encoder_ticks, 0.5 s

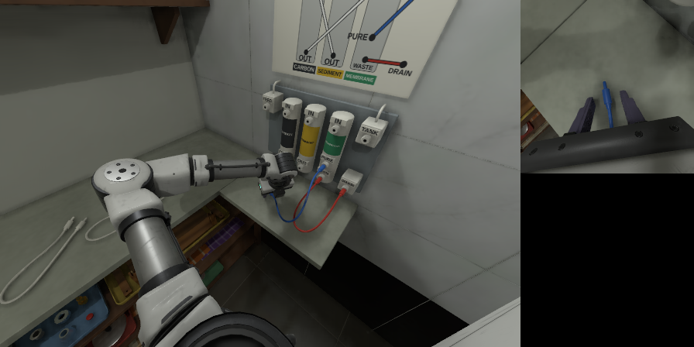R joints -27 101 98 117 -71 -77 -94, 708 -225 22, 42 -2 -91, -1 -100 2, 46. Torso joints 573. Base. Head -19 41. Camera 250 -27 553, 72 -24 -66, -32 -95 0
1737,3196,3164,3383,1243,1171,981,46,573,0,0,2048,1837,2515

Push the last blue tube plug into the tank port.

1737,3193,3167,3382,1246,1172,981,6,573,0,0,2048,1836,2516
